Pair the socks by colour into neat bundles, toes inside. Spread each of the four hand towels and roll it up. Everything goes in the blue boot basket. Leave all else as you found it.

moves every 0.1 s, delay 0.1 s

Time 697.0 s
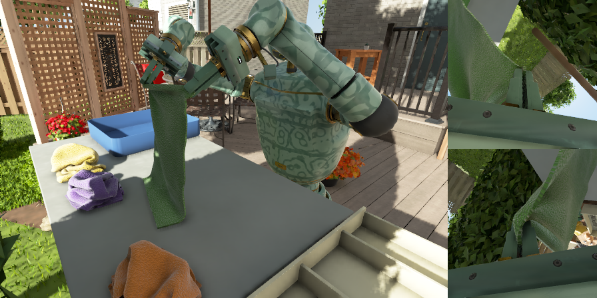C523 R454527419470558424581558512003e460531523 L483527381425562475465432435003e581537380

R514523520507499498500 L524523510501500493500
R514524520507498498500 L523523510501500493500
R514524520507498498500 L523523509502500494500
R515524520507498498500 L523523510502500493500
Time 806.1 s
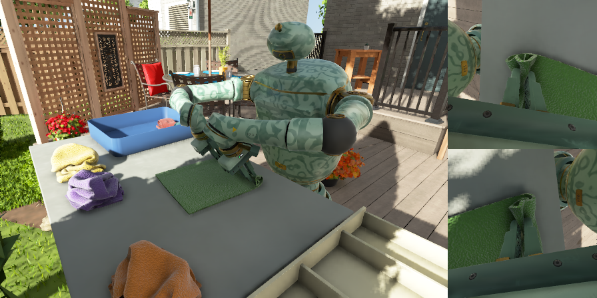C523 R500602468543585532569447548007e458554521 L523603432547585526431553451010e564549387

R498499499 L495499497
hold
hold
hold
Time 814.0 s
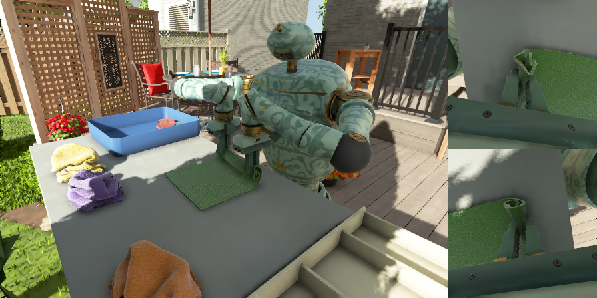C523 R503597471507600507584491553011e456548526 L523598432509600504415510447012e572558383

R495503497506500490500 L496502498506500490500
R495503497506500490500 L496502498506500491500
R495503498506500491500 L496503497506500491500
R496504498505500491500 L497504498506500491500
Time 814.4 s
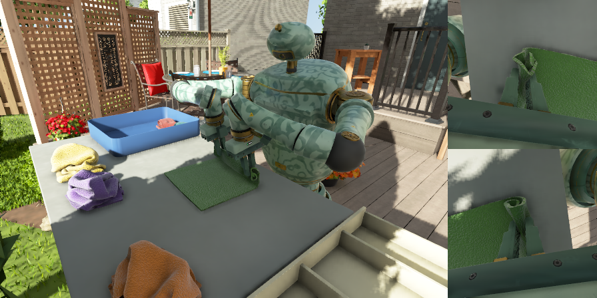C523 R500598469522596516581473552011e456550525 L521599431523596513418527449013e569559385

R496505498505501491500 L497504498506500491500
R496504499506501491500 L497504498506500491500
R496504498506500491500 L497504498506499490500
R496504498506500491500 L499504501506501489500e489482506
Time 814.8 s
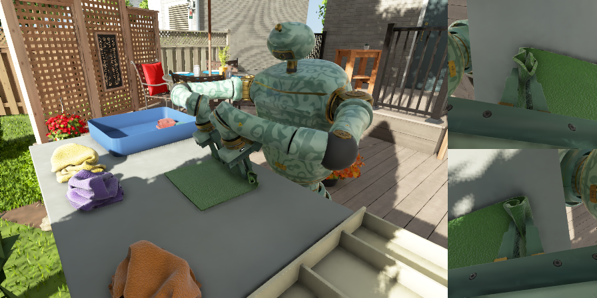C523 R498600468535591524576458548011e457553524 L520601430537590522424543452012e565558387

R497504499506500491500 L499505501505500491500e489457506
L498503498e494462504
R500501500 L499500497501499500500e500485501
R500500499500500500500 Le500497500
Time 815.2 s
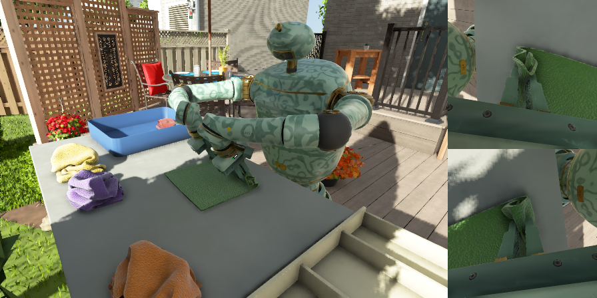C523 R497601468544585529572447545011e458554522 L519603430546585526428552454012e562546389

hold
L500500500
hold
R500500501500500501510 L500499500500500500510
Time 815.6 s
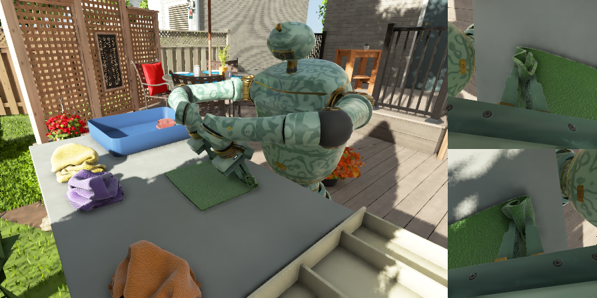C523 R497601467544585529572447545011e458554522 L519603429545585526428552454012e562545389

R499500500499500502503 L498497500499500501500
R498499499498500503500 L497496499
R497498499498500503506 L497496499499501502500
R497498498498501503514 L497497498498501503508
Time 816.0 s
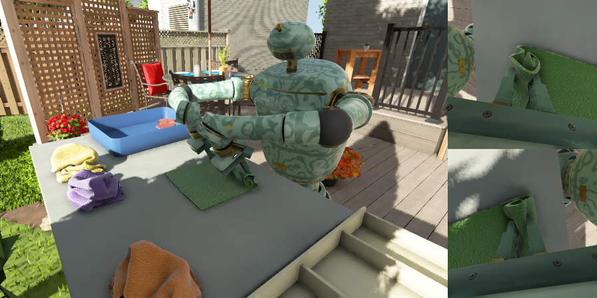C523 R496601467541587528573450546015e457553522 L518602429544586526427551454023e562545389

R497498498498501503500 L497497498498500503500
R496495498497500505510 L496495498497500505510
R494488496494499510500 L494488496494500510500
R494483496491499514505 L494484496491500514505
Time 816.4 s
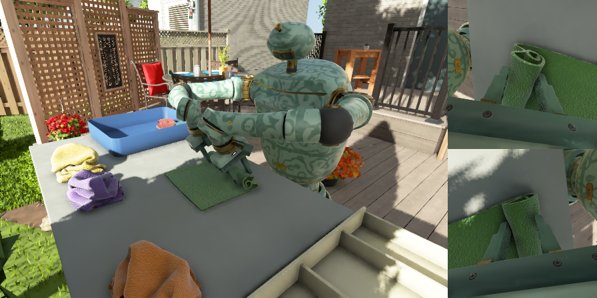C523 R494600466535590524577457548039e457550523 L516600428538590521424544452041e563542388

R500487500490500516500 L500487500490500515500
R505493503490500516506 L504493503490501515505
R507495504491500515500 L506495504491501515500
R507495504491500514505 L507494504491500515505
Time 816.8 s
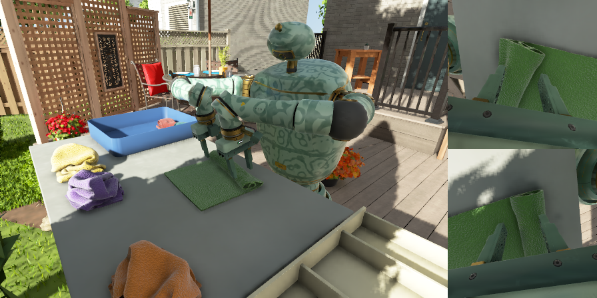C523 R495595466513599510584484553050e456545526 L515595428516598507416518448051e570539384

R507494504491499515500 L507494504491500515500
R507493505491499515505 L506494505491500515504
R508494505491500515500 L506494504491500515500
R506495503493500512500 L505494503492500512500
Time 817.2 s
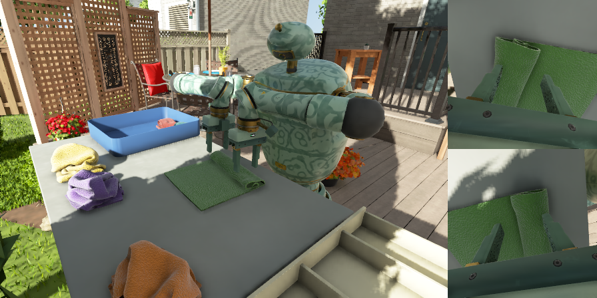C523 R497592468490599495584511553060e457540526 L518593429492599493415490448060e576537382

R503496502496500506500 L503497502496500506500
hold
R500500500
hold
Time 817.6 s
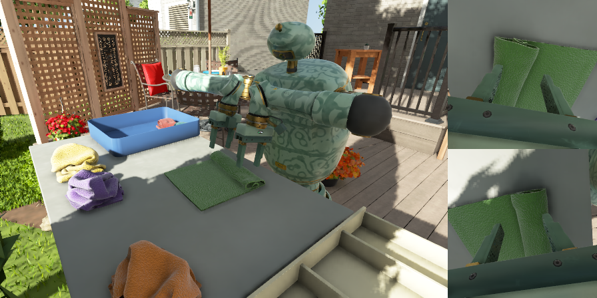C523 R498591469482598490583521552060e457539525 L519592430484598488417480448060e577536382

R503502501501499500497 L502502501500501500503
R506509503501499501500 L505510503501501499500
R508515504501499501500 L507517505502501498500
R508517504501498501497 L508519505502501499500
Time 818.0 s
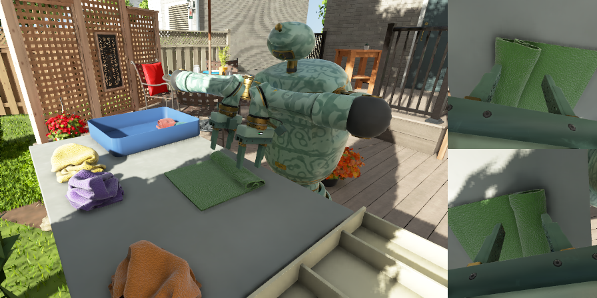C523 R500594469481598491582521553057e458541523 L520595431485598489416482449063e577539381

R507515504 L507517505501501499500
R505514503 L504515503501501499500
R502513501 L501513501
R500513500 L500513500
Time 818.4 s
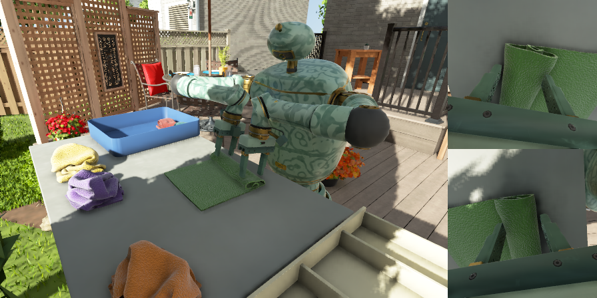C523 R502601470480598491581521555054e458545522 L522602432486599492415484450063e577544381

R500511500500500501494 L500511500499500501493
R499505500499500502500 L499505499499500503500
R498501499498500503492 L497501499498500504490
R497500499497500504500 L497500498498500504490
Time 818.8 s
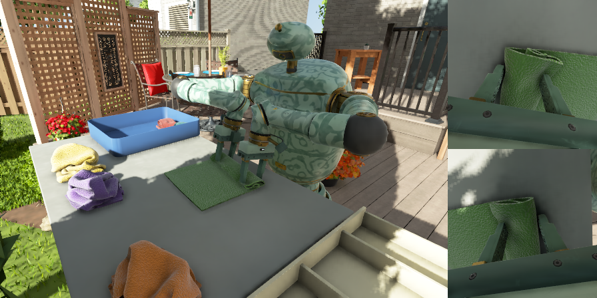C523 R502605470479597490581523555040e458546521 L522606432483598490415481450046e577547380

R497500499497500504494 L497500498498500503492
R497500498498500504500 L496501498497500504500
R497500498498500504494 L496500498497500504493
R497500498498500503500 L496500498
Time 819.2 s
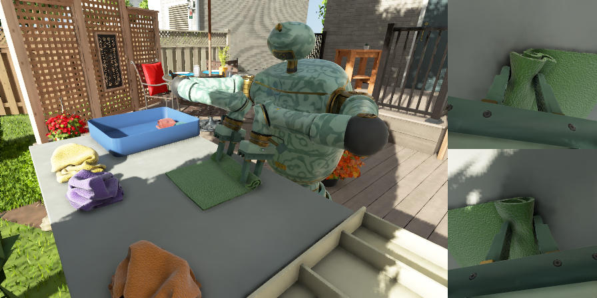C523 R501605469473595487579530554029e459545520 L520606431478597486417474451031e577547380

R497499499499500502494 L497500498499500502492
R498499499499499502500 L497499498499500502500
R498499499499499502493 L498499498499500502492
R498499499499500502500 L497499498499500502500
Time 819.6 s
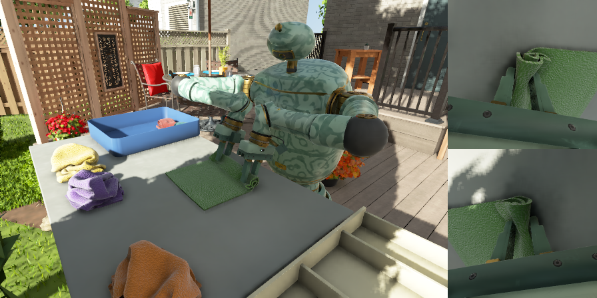C523 R500605469470594484578534553018e459544520 L519606430475596485417471452018e577547380

R498500500499500502500 L497500498499500502500
L499500499
hold
L500500500499500500496
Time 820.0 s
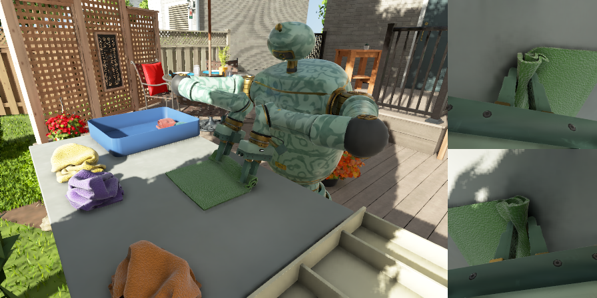C523 R499604468468593483577536553018e459543520 L518606430473595484418469452018e577548380

R500500500500501500494 L500500500499500500492
R499500500
L500500499
hold
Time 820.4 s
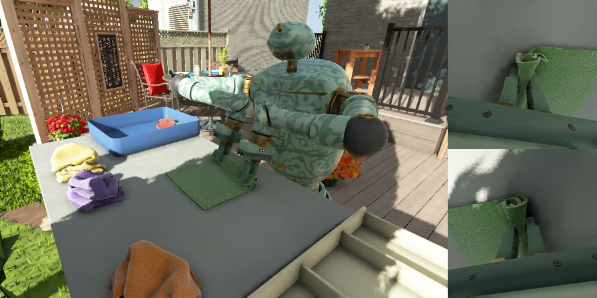C523 R499604468468593483577536553014e459543520 L518605430473595483418468452015e577547380

R500500500500500501494 L500500500500500500493
L499500500
R499500500
hold
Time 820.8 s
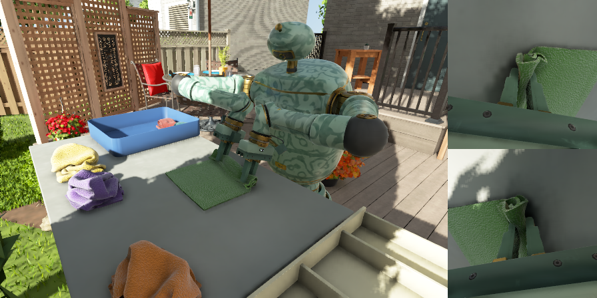C523 R499604468467593483577536553012e459543519 L518605430473595484418468452013e577547380

hold
R505500504502498495500e498500505 L507498505502497498500
R510499508504497491500e496503509 L514497510504495495500
R511498510505496490500 L517496512504495494500
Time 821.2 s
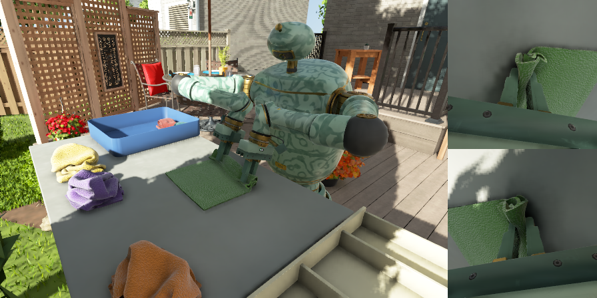C523 R500604469472595485578532555012e458543521 L520605431475596485419471449013e577546380

R512498509505496490500 L517496511505495493504
R512498508507497489500 L516497511507495491500
R511498508509496488500 L516497511509496489500
R510498508510496487500 L515497511510496488500
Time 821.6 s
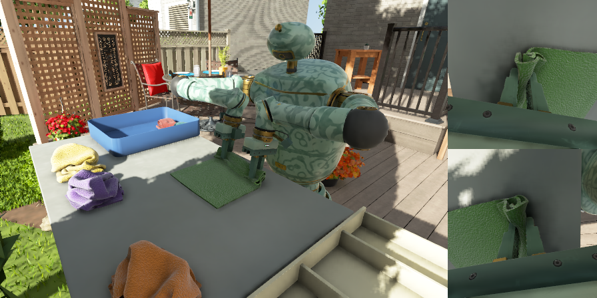C523 R505603473488599493578514561012e457547524 L527604436488599492420486442013e577542381

R510497508510496487500 L514496511511496487500
R506496505510498487500 L509495506511497487500e502504499
R502496501510500487500 L503494502510499487500
R500496500511501488500 L500493500510500487500
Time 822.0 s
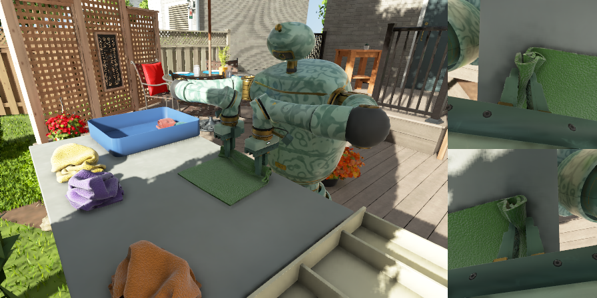C523 R508602475508599508576489565011e456550526 L532602439507599508423511438013e577543381

R500495500510502488500 L499493500510500488500
R500497500509502489500 L499496499510500489500
R499499500509501489500 L498499499509501489500
R498500499509501490500 L498500498509501489500
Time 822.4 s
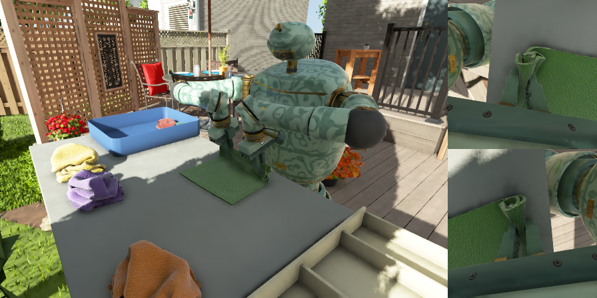C523 R508600475526594522573466560011e457552525 L531600439525594522426534441013e575544382

R497500499509501491500 L497500497508500490500
R496502497507501492500 L495503495506500492500
R494504495505501494500 L492505494505500494500
R493503495503500497500 L492505494503500496500
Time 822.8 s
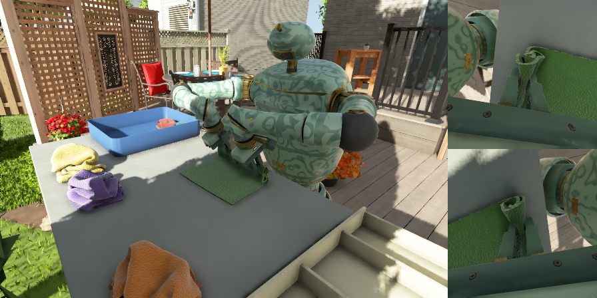C523 R506601474538587532568450554011e457554522 L529601437538587532432550446013e571546383

R494502496501500498500 L494504495
R495503496 L495503496500500499500
R495503497501500500500 L495503496
L497502497
